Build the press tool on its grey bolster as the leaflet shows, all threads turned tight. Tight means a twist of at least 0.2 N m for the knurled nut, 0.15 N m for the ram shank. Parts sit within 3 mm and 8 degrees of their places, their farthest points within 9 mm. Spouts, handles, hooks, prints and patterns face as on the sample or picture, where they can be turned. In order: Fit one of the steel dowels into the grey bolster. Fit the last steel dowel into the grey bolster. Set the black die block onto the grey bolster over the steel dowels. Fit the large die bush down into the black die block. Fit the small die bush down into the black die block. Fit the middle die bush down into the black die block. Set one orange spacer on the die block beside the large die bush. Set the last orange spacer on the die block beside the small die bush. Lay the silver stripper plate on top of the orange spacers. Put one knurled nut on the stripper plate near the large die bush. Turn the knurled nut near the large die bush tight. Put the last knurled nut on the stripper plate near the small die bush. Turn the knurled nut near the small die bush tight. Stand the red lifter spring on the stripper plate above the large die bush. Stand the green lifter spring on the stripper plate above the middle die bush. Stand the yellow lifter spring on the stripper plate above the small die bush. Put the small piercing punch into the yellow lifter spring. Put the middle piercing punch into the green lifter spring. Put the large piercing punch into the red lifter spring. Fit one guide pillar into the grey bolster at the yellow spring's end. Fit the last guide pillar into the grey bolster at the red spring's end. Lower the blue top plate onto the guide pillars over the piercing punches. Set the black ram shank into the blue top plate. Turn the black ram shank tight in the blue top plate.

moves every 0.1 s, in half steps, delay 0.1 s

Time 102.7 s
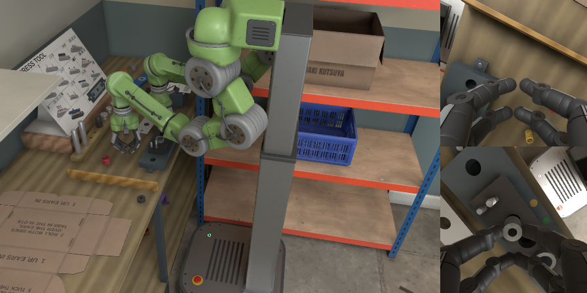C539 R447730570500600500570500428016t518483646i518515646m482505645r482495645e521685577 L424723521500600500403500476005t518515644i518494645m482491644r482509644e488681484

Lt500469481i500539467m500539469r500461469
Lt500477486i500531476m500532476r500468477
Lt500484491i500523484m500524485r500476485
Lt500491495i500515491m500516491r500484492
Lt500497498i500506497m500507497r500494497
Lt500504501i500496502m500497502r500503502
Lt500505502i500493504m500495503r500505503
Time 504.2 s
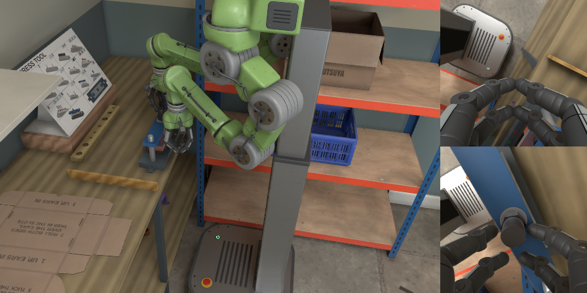C539 R451711567500600500413500549033t518475646i518524646m482516646r482484646e524670573 L470710508500600500403500476000t518508645i518495646m482494646r482507646e525672461

R483500502501386502500m500505501r500496501e484500499
R484498499500386500500r500498501e481500498
R484500495500386500500e483498498
R485500492500386500500e484498499
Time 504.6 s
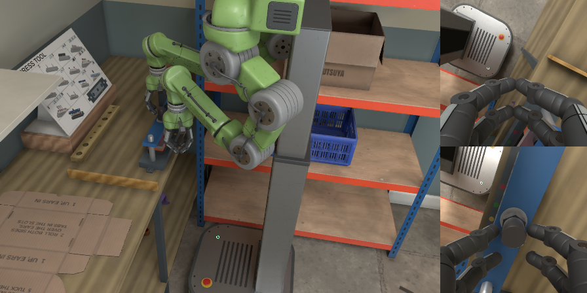C539 R446711567500600500409500458030t518477646i518523646m482523647r482478647e520670573 L470710508500600500403500476000t518508645i518495646m482494646r482507646e525672461

R487498489501386502500e487498498
R491498487501386502500e490500498
R494500485500386500500e492500497
R498500483500386500500e492500497
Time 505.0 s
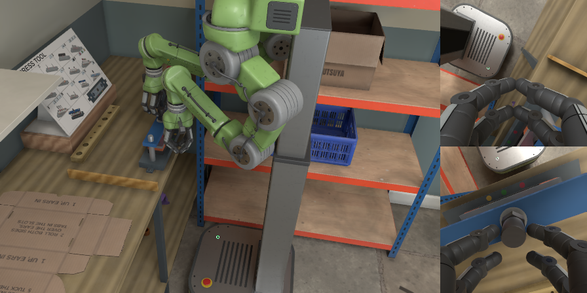C539 R444711565500600500461500408030t518477646i518523646m482523647r482478647e518670572 L470710508500600500403500476000t518508645i518495646m482494646r482507646e525672461

R500498482500386500500e496500497
R504500482500386500500e501500497
R509500482500386500500e506500499
R512500485500386500500e509502500
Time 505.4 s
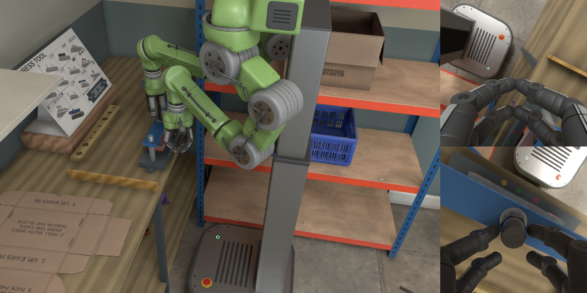C539 R444711560500600500552500415030t518477646i518523646m482523647r482478647e517670572 L470710508500600500403500476000t518508645i518495646m482494646r482507646e525672461

R514498488500386500500e512502501
R516498492500386500500e514500502
R518498495500386500500e515500503
R519500497500386500500e517502502
